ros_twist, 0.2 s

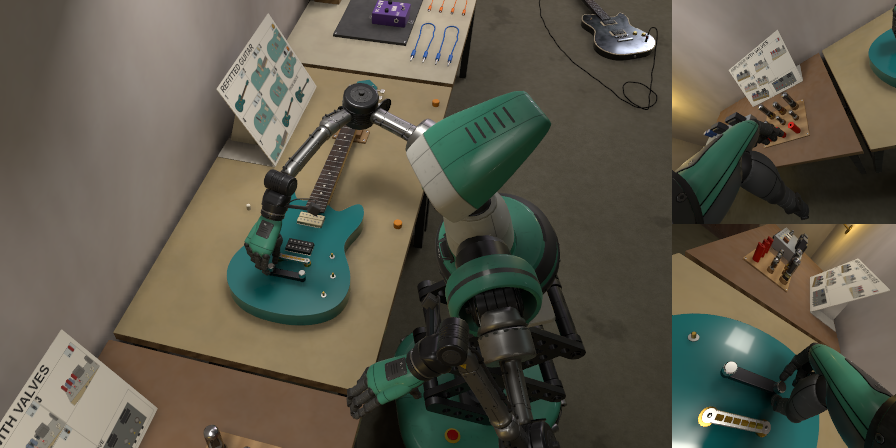R 565 -65 79, 1 -3 -100, 52 86 -2, 12, tips 15 27 124, 15 66 126, 7 43 73, -10 40 64, -21 39 59. L 337 416 258, 0 0 -100, -100 0 0, 96, tips 15 12 123, 21 -106 124, 4 -106 125, -13 -107 122, -28 -104 102. Base. Camera 439 1023 1400, -3 -68 -74, -100 7 -3

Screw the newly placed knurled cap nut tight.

right_twist: {linear: {x: -0.003, y: 0.003, z: -0.004}, angular: {x: 0.01, y: 0.04, z: 1.80}}
right_gripper: {position: 0.012}
right_thumb: {thumb_x: 0.000, thumb_y: 0.000, thumb_z: 0.000}
right_index: {index_x: 0.000, index_y: 0.000, index_z: 0.000}
right_middle: {middle_x: 0.000, middle_y: 0.000, middle_z: 0.000}
right_ring: {ring_x: 0.000, ring_y: 0.000, ring_z: 0.007}
right_little: {little_x: 0.000, little_y: 0.000, little_z: 0.000}
left_twist: {linear: {x: 0.000, y: 0.000, z: 0.000}, angular: {x: 0.00, y: 0.00, z: 0.00}}
left_gripper: {position: 0.096}
left_thumb: {thumb_x: 0.000, thumb_y: 0.000, thumb_z: 0.000}
left_index: {index_x: 0.000, index_y: 0.000, index_z: 0.000}
left_middle: {middle_x: 0.000, middle_y: 0.000, middle_z: 0.000}
left_ring: {ring_x: 0.000, ring_y: 0.000, ring_z: 0.000}
left_little: {little_x: 0.000, little_y: 0.000, little_z: 0.000}
cmd_vel: {linear: {x: 0.000, y: 0.000}, angular: {z: 0.00}}
